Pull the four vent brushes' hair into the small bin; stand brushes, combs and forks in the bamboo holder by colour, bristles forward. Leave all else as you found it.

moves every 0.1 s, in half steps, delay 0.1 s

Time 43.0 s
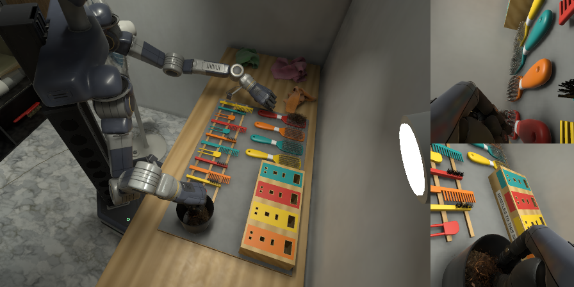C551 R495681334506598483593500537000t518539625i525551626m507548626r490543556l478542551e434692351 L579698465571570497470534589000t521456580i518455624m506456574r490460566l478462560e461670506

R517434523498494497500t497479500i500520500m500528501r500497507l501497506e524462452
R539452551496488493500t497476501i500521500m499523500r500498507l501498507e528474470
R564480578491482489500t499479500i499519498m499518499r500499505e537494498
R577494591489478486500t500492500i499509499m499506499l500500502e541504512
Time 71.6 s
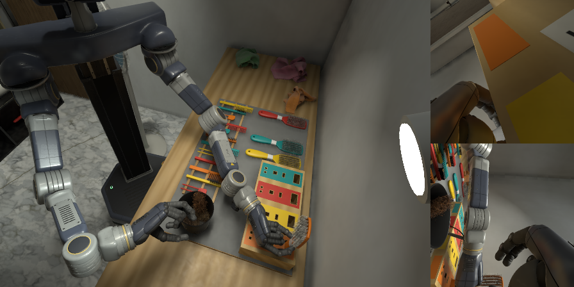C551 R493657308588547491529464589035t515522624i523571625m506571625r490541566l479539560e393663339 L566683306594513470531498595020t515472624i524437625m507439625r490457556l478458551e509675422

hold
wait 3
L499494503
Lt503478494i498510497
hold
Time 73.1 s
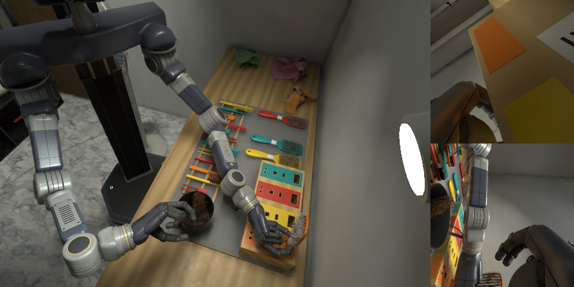C551 R493657308588547491529464589035t515522624i523571625m506571625r490541566l479539560e393663339 L564682307594513470531498595025t516475625i523435625m507437625r490457556l478458551e509676424

L469476544504498514500t499502500r500502504l500502504
L487480572507498526500t499500500r500503505l501503504
L501486594512498537500r500501506l501501505
L507488604514500544500t500499499m499500500
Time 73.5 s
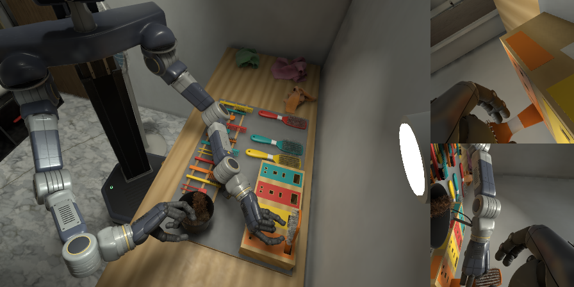C551 R493657308588547491529464589035t515522624i523571625m506571625r490541566l479539560e393663339 L560678319592527471530498595033t515478625i523430625m507430625r490460560l478461555e516676437

L508488609515500545500r500500504l500500503
L509486611516498547500e536468572
L509488611516498547500l500500502
L511494607516498547500r500500501
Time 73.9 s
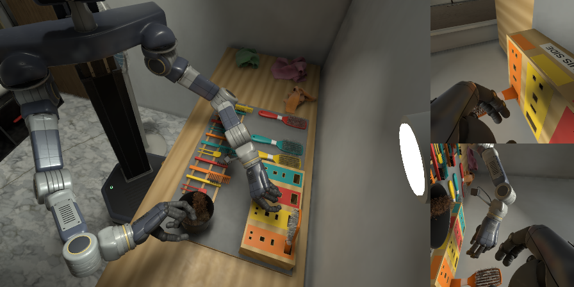C551 R493657308588547491529464589035t515522624i523571625m506571625r490541566l479539560e393663339 L561677343577559476531498595032t515477624i523430625m506430625r490460565l478461558e523670453

L514500600514498548500
L518506595514498548500
L521510593514498548500
L522514590514498548500
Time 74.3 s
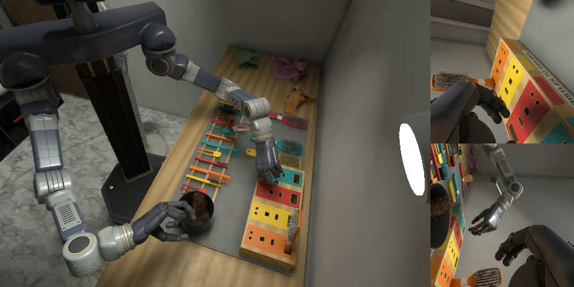C551 R493657308588547491529464589035t515522624i523571625m506571625r490541566l479539560e393663339 L563679365551585484531499595032t515477624i523430625m506430625r490460566l478461559e524667463

L523518588516498547500
L522520586516498547500e511474517
L521520584515498545500
L519522585515500545500
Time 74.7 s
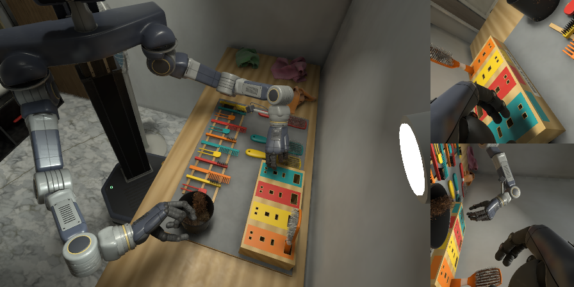C551 R493657308588547491529464589035t515522624i523571625m506571625r490541566l479539560e393663339 L567684385517598495530500595032t515477624i523430625m506430625r490460566l478461559e526663468

L518526581514500544500
L514544555509498530500
L506556527505498516500
L498536511
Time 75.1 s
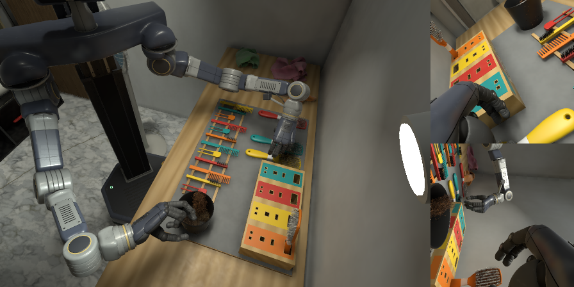C551 R493657308588547491529464589035t515522624i523571625m506571625r490541566l479539560e393663339 L569693400490599503529501596032t515477624i523430625m506430625r490460566l478461559e527662467

L498508504
L498498501502500499500
L498498501
hold
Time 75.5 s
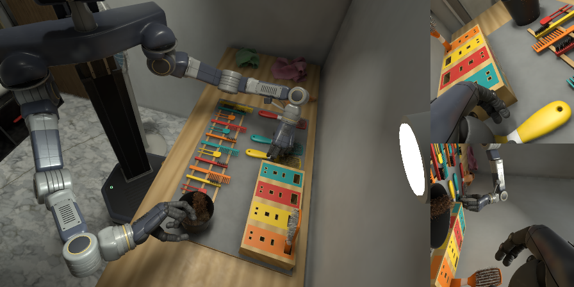C551 R493657308588547491529464589035t515522624i523571625m506571625r490541566l479539560e393663339 L569696401488599504530500596032t515477624i523430625m506430625r490460566l478461559e526662467

hold
hold
L497498499
hold
L496500500
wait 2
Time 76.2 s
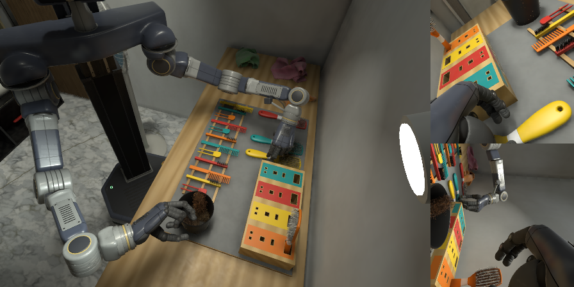C551 R493657308588547491529464589035t515522624i523571625m506571625r490541566l479539560e393663339 L569696401489599504530500596032t515477624i523430625m506430625r490460566l478461559e526663467

L497500499t500501500i500498500m500498500
L494514502500498500500t500503500i500497500m500496500
L492528503
L493532504500498500500
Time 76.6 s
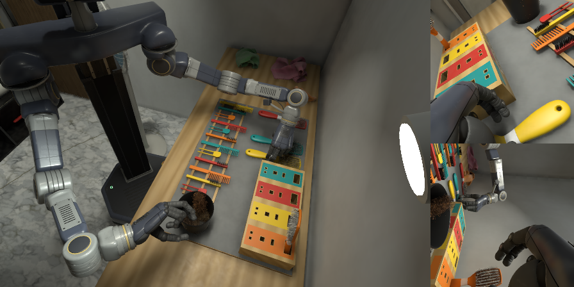C551 R493657308588547491529464589035t515522624i523571625m506571625r490541566l479539560e393663339 L569700401488599504529500596037t515479624i523428625m506427625r490460566l478461559e525665467

L495528503
L496524500
L497520499e498502501
L497512499
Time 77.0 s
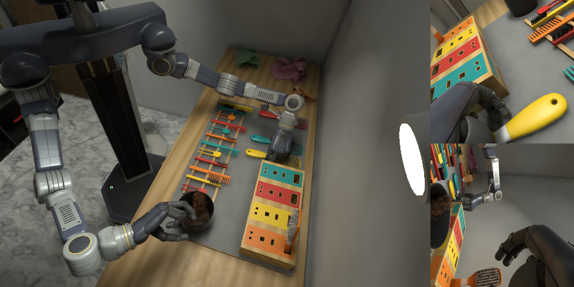C551 R493657308588547491529464589035t515522624i523571625m506571625r490541566l479539560e393663339 L568706401488599504528500596038t515480624i523427625m506427625r490460566l478461559e524667468

hold
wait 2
Lt500495500i500505500m500504500
hold
Li500505500
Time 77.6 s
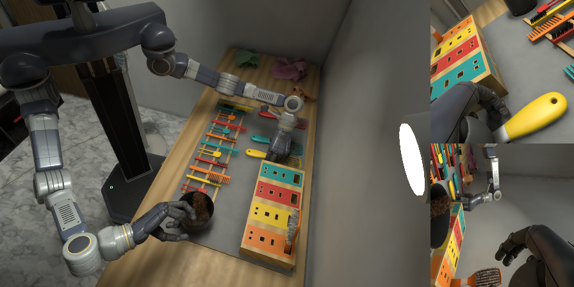C551 R493657308588547491529464589035t515522624i523571625m506571625r490541566l479539560e393663339 L568706401488599503528500596034t515477624i523430625m506428625r490460566l478461559e524667468

L498502504t500497501i500505500m500504501
Lt500497501i500505500
Lt500496500i500505500m500504500
Lt500499500i500501500m500505500
